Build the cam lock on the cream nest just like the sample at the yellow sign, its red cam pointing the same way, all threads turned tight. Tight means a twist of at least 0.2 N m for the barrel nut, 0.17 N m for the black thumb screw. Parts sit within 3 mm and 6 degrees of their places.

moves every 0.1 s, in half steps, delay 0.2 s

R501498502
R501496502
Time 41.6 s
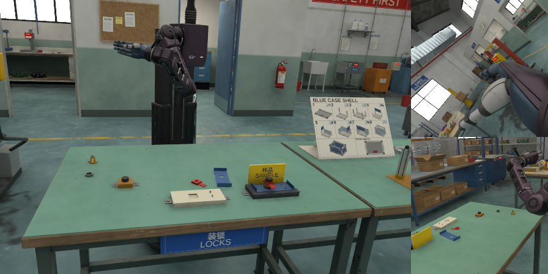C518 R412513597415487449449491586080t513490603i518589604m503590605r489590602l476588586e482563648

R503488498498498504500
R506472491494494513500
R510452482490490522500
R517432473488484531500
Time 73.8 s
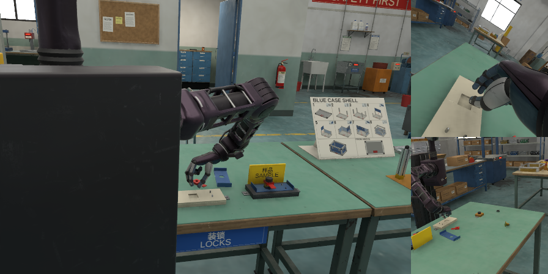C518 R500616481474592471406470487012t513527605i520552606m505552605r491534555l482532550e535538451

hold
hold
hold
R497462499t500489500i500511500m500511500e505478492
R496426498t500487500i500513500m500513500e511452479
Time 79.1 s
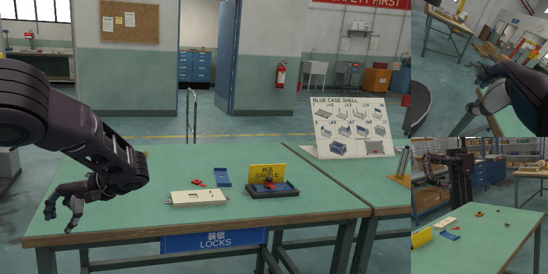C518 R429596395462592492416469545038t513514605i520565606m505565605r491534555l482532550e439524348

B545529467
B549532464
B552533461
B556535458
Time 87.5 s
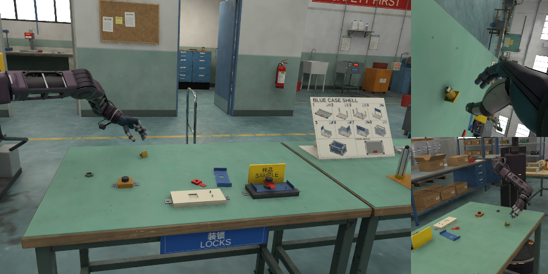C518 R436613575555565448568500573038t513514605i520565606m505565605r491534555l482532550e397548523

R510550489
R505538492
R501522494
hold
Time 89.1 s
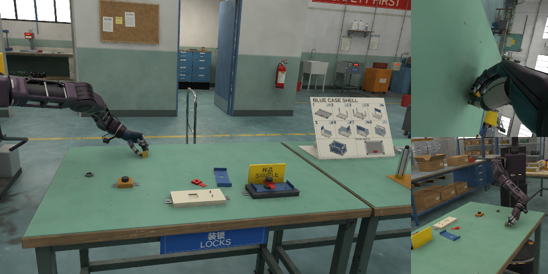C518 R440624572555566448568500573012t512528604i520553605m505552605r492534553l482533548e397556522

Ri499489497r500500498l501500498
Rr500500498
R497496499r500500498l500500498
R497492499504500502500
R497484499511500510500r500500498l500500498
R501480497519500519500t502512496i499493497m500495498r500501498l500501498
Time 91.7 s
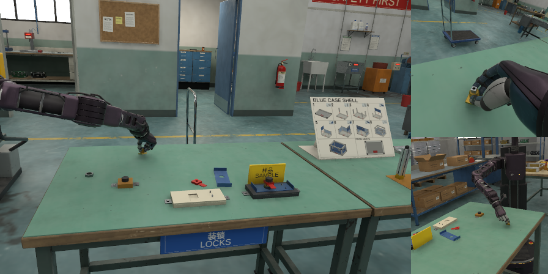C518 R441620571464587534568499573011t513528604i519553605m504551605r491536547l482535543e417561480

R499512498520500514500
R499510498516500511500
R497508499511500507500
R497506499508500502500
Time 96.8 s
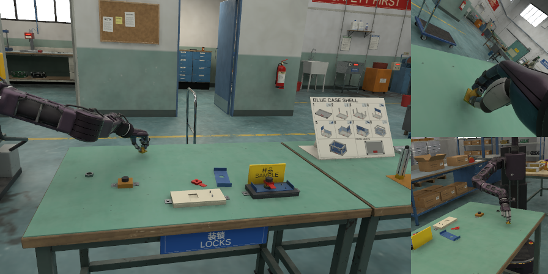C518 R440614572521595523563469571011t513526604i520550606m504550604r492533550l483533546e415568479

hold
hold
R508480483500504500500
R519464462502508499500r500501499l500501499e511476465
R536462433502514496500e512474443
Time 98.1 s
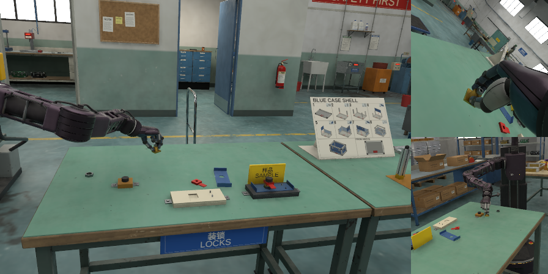C518 R462606537533592519577462552011t513527604i520550606m504551605r492535547l482535543e416560449

R567500384508522502500
R567504384510522505500
R567504384511522507500
R567504384511522510500
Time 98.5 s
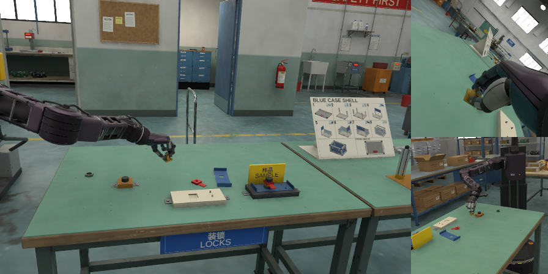C518 R475606515536591519583460538011t513527604i520550606m504551605r491536547l482535543e413557437

R567506384511522510500
R567512384511520510500
R562520391510520508500
R544538422506514506500t501516494
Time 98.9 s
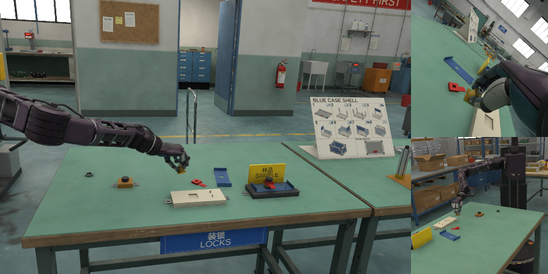C518 R491608490532592521591464521011t513527604i520549606m504551605r491536547l482535543e410555430

R524550459502508503500e506514517
R508540486
hold
hold
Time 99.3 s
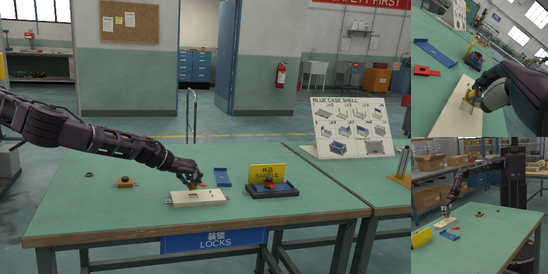C518 R497615479530593522593467514011t512527604i520549606m504551605r491536547l482535543e410557432

hold
R497498502
R498502504500504500500
R498508504502508499500
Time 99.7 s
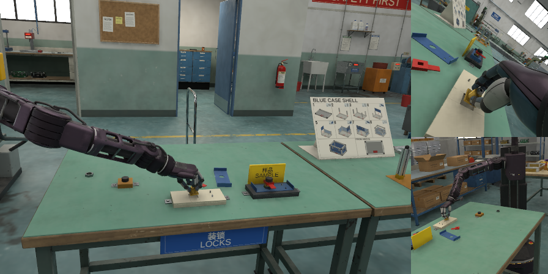C518 R498616479530593522593466514011t512527604i520549606m504551605r491536547l482535543e410557432

R498510504501508497500
R497510502499506498500
R496504500
R495502496
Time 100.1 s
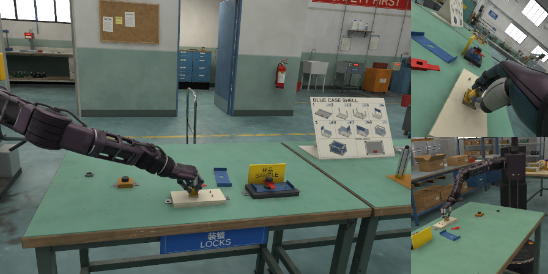C518 R498618479532592521593466509011t512527604i520549606m504551605r491536547l482535543e410559433

R495500496498500501500
R497500499495500503500
R499500503491500505500
R500502504488500507500t502515495i498489496m501493497
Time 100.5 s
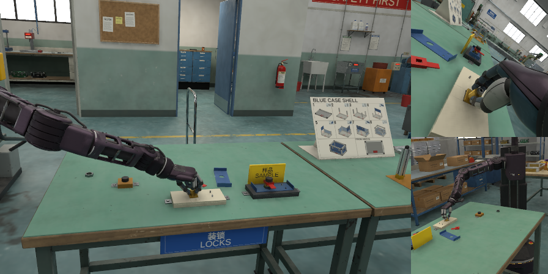C518 R497618479532593520594466509010t512527604i520550606m504551605r491536547l482535543e410559433

R500502507486500511500
R500504507482500513500
R500504507485500509500
hold
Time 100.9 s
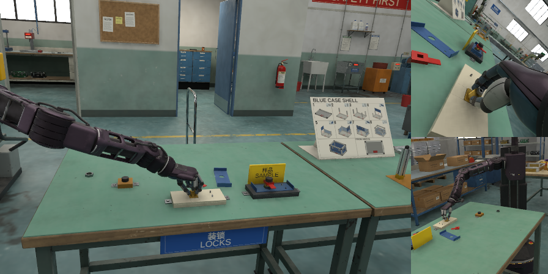C518 R498619479526596512595472512011t512527604i520549606m506551605r491536547l482535543e412558437

R497500502497500502500
hold
hold
Rt502512497i499492497m499494498
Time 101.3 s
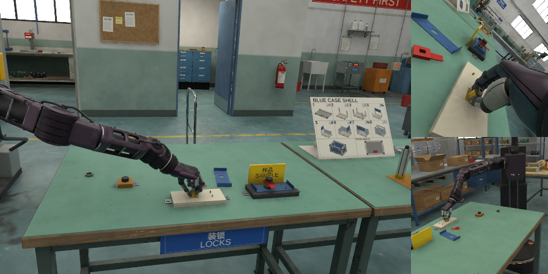C518 R498620480523597507596476513011t512527604i520549606m506551605r491536547l482535543e413558438

Rt501504499i500497499m500498499
Rt500499500i500501500m500501500
Rt500497500i499503500m501503500
R498500501t500495500i500505500m500505500
Rt500491500i500511499m500508499r500500503l500500501
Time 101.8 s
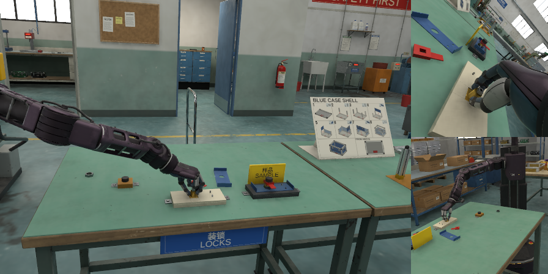C518 R498620480523597507596477513015t512525604i520551606m506553605r491536547l482535543e413558438

Rt500491501i500509500m500507500r500499503l500499504
Rt500491501i500505500m500503500r500498506
Rt500492501r500500504l500499502
R497500499t501492501i500499500r500500503l500500501
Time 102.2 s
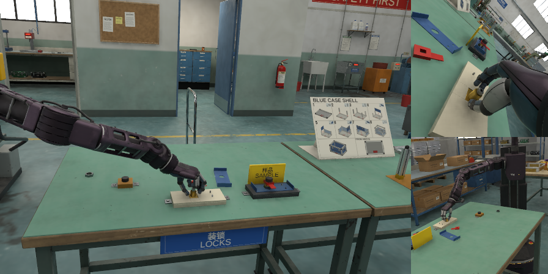C518 R498620480523597507596477513028t512520604i520561606m506561605r491534550l482534546e413558438

R497496499r500500502l500500501
R498480501t500493501r500500502
R498462501t500494500l501500501
R498446501t500501500r500500501l501500501
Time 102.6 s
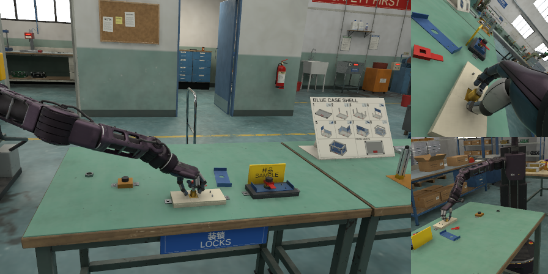C518 R498619480522597506596477513034t513514605i520560606m506560605r491534554l481534548e413557438

R497448499t500505500l501500501
R498464501t500506500r500499501l500500501
Rl500500501
hold
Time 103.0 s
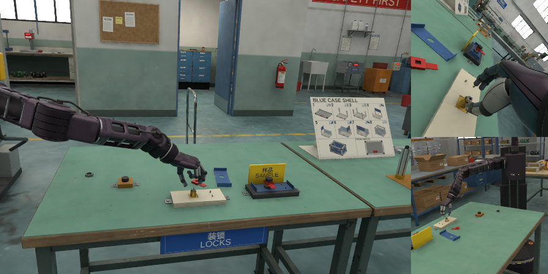C518 R498610480523597507596476513031t513516605i520560606m506560605r491534555l482533549e413554435

hold
Ri500501500
Rt500494501i499509502m499493497
Rt499484501i496519501m498482483
Rt500476499i496524498m499477466
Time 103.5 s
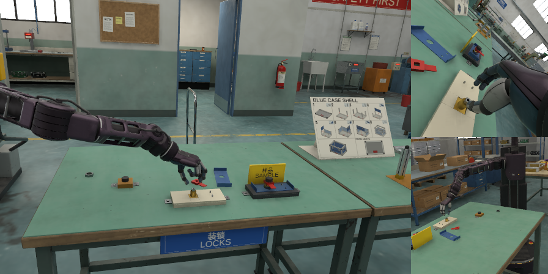C518 R498610480523597507596477513031t513517605i520563606m505559604r491534556l482533549e413554435

Rt500478497i495520496m501484466
Ri496511497
Rm500500490
Rt500497500m500501495
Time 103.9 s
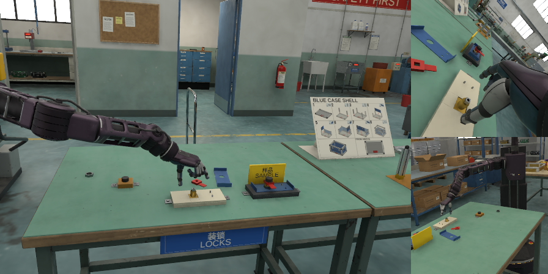C518 R498610480523597507596477513057t513492604i514588604m505536568r491534556l482533549e413554435

hold
hold
hold
R492496502t500502501i500498501l501499501
R470486509501504497500t500509500i499489498
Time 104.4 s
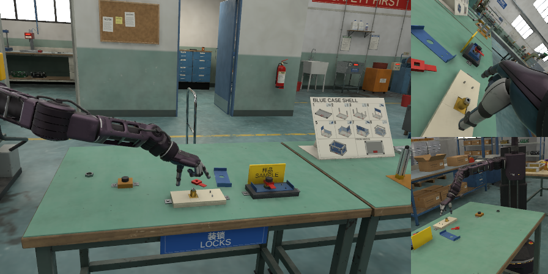C518 R498610480523597507596477513061t513489603i513589604m505537563r491534556l482533549e413554435

R441474515502508496500t500514495i499483490
R411468524503512493500t500512494
R391470529505516492500i501497494
R378474535505518492500i500500498
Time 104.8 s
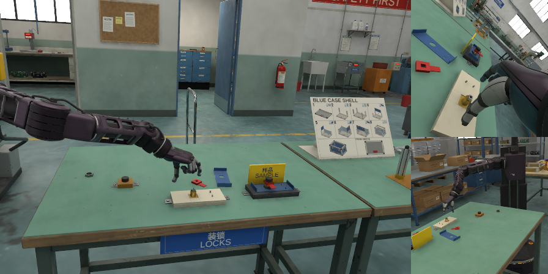C518 R489606482525597507596474508036t513506603i512572596m505537563r491533556l482533550e410552429

R376474536505520492500
R383478534505518492500t499495490
R398480529506516494500
R434488519t499500497i500499500
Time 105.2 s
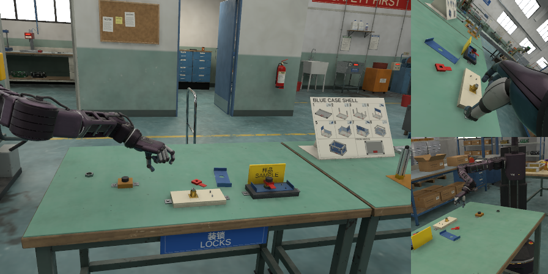C518 R466601488532595506595468496036t513506599i512572594m505537563r491533556l482533550e406550424

Rt500504500i501495499m500500498r500500499l500500499
Rt500501497i501500500m500499500l500501500
R498500501t500500497i500502500
Rm500500501
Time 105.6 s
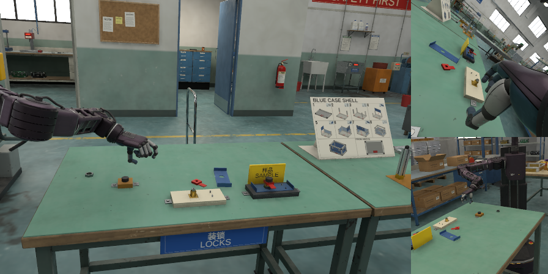C518 R458599490533594507594467491032t513508596i513569594m505537562r491533555l482533550e407551424

B499499501
Rl500499500 B495496503
B490492506
B484487510
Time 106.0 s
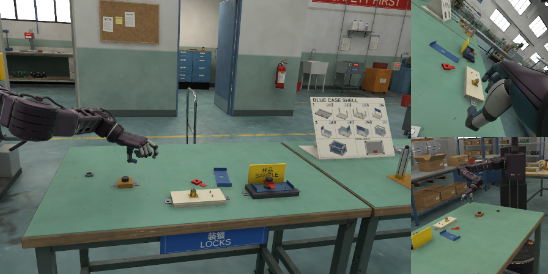C518 R458599490533594507594468492035t513506593i513572594m505537563r491533555l482533550e407551423

Rr500500501 B479482513
B474478517
B469474520
B465470523
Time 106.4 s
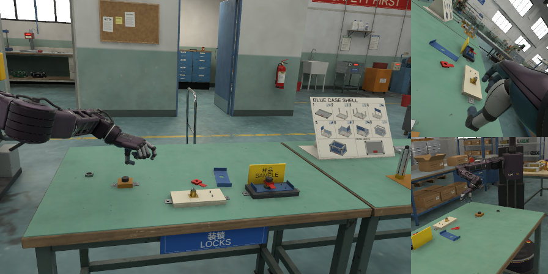C518 R456600484533594508595468496035t513506593i513572594m505537563r492533556l482532550e407551417

B460465525
B456462528
B453459530
B450456532
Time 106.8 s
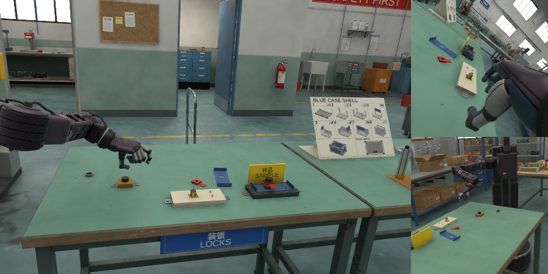C518 R454600475532594510595468502035t513506593i513572594m505537563r492533556l482532550e410551403

B447454534
B446452536
B444450537
R498500501 B442449537
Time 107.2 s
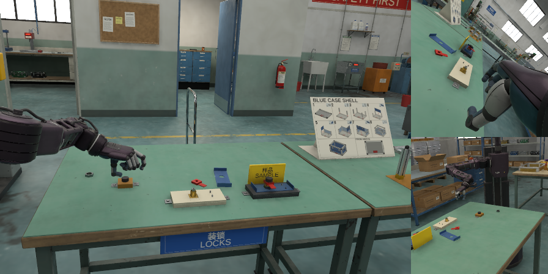C518 R452599461531594513594468511035t513506593i513572594m505537563r492533556l482532550e415551386

B442449537
B442449538
B442449538
B443450537
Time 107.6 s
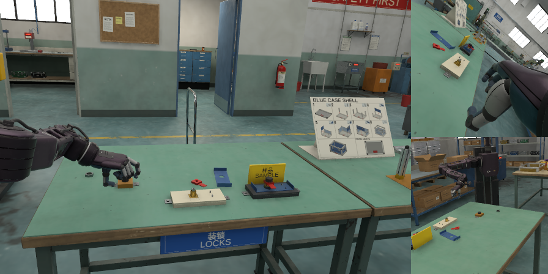C518 R451599446529594516592468521035t513506593i513572594m505537563r492533556l482532550e422551367

B445451536
B446452535
B449455533
B451458531
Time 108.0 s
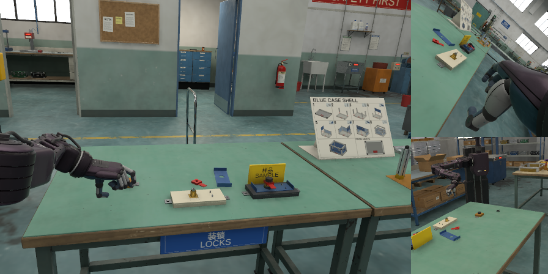C518 R451599431528594519590468530035t513506593i513572594m505537563r492533556l482532550e431551350

B455461529
B459464526
B463468524
B467472521
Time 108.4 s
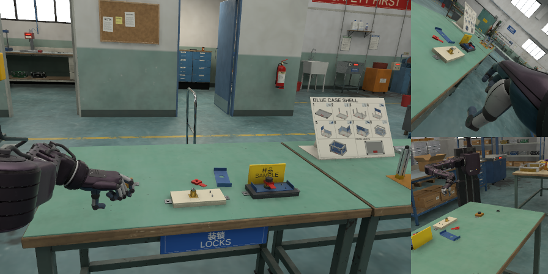C518 R454599418526594522586468538035t513506593i513572594m505537563r492533556l482532550e440551337

B471476518
B476480515
B482485512
B488489508
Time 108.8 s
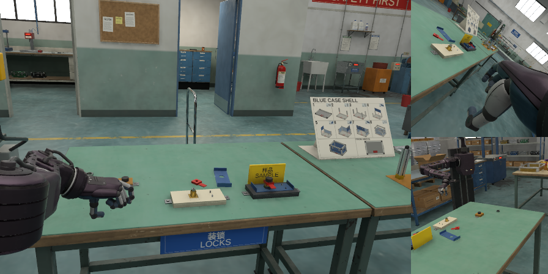C518 R455599411525594523585468542035t513506593i513572594m505537563r492533556l482532550e446551328

B493494504
B498497502
B502495503
B505488507
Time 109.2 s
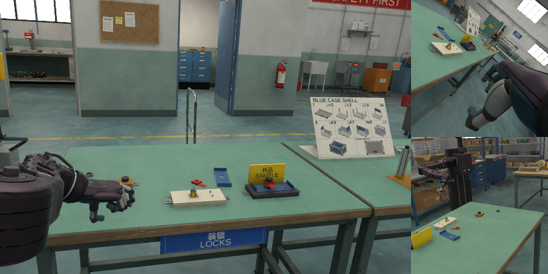C518 R456599409524594523584468544035t513506593i513572594m505537563r492533556l482532550e448551326

B508480511
B511473514
B514467517
B516461521
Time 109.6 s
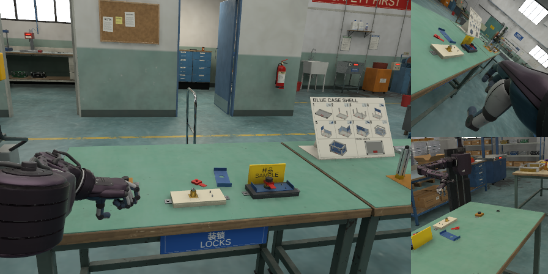C518 R461599414524594524583468546035t513506593i513572594m505537563r492533556l482532550e455551330

B519455524
B521450527
B523446529
B524443531
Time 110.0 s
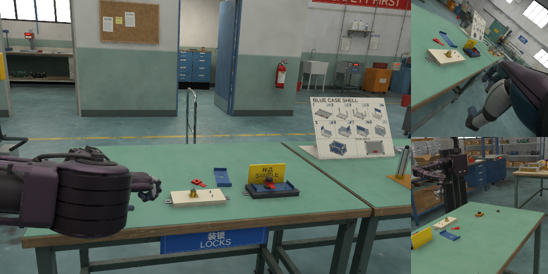C518 R473599425522594526580467551035t513506593i513572594m505537563r492533556l482532550e474551342

B526439532
B527438533
B528436534
B528436535
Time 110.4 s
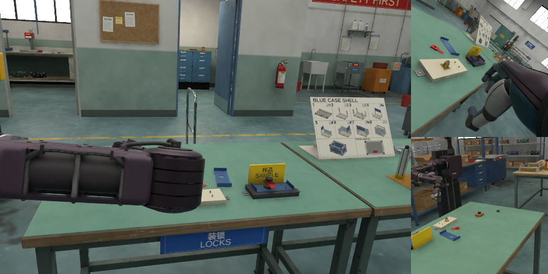C518 R489599442520594527575468558035t513506593i513572594m505537563r492533556l482532550e497551359

B528436535
B528437534
B527438533
B525441531
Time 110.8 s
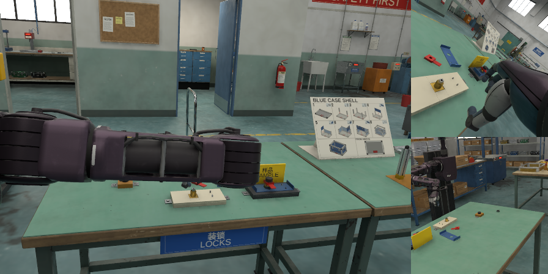C518 R505599463517594529568468565035t513506593i513572594m505537563r492533556l482532550e521551381

B523445530
B522449528
B520454525
B517459521
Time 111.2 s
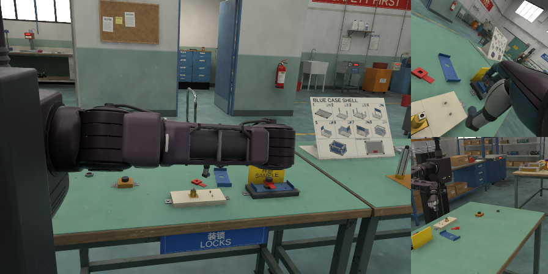C518 R517600482514594530563468571035t513506593i513572594m505537563r492533556l482532550e539551402

B514465519
B511471515
B509478512
B506485508
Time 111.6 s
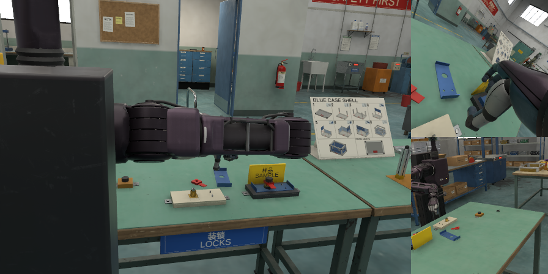C518 R524600495512594531559468574035t513506593i513572594m505537563r492533556l482532550e551551416

B504492505
hold
hold
hold
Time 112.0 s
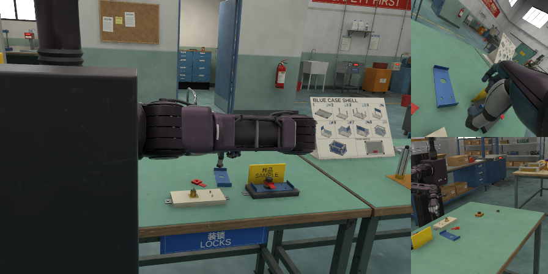C518 R525600499512594531557468575035t513506593i513572594m505537563r492533556l482532550e554551420

hold
hold
hold
hold
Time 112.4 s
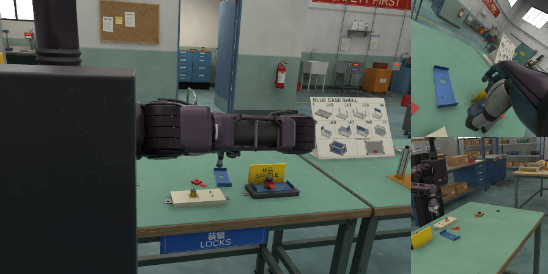C518 R525600498512594531557468575035t513506593i513572594m505537563r492533556l482532550e554551420

R499498506499506503500
R498496513499512506500
R493498519497514507500e489494528
R490498518497514507500e487470536
R496494517499516506500
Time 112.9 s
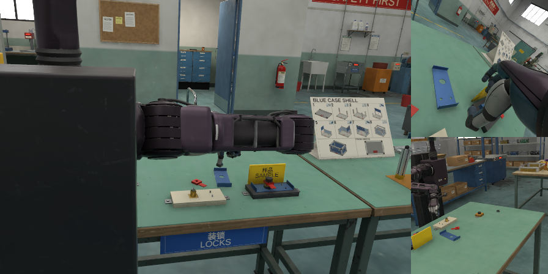C518 R525600500511595530563470572035t513506593i513572594m505537563r492533556l482532550e552551423

R502492515499518506500
R502494515499516506500
R500492516499516506500
R499492517499516506500
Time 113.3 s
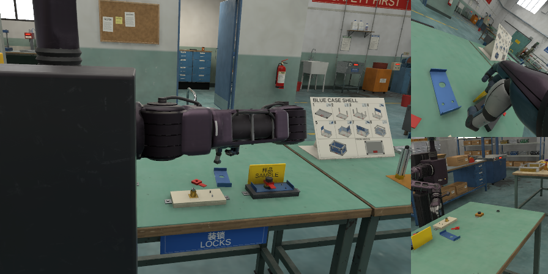C518 R525599503510596528570474566035t513506593i513572594m505537563r492533556l482532550e549546428

R498494532494530509500
R501496556485552518500e427430587
R501498574480568521500e399442607
R497512575475570520500e387476602
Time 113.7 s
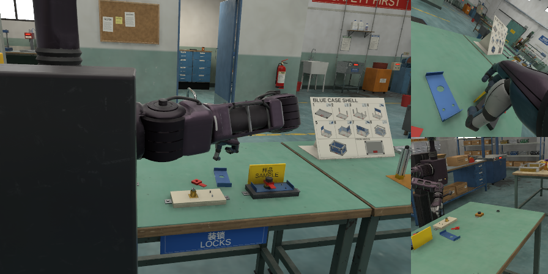C518 R525598508509597523581479555035t513506593i513572594m505537563r492533556l482532550e541536439

R496530566473564517500e380512595
R494562548480546513500e395544574
R494592529486530508500
R497600511
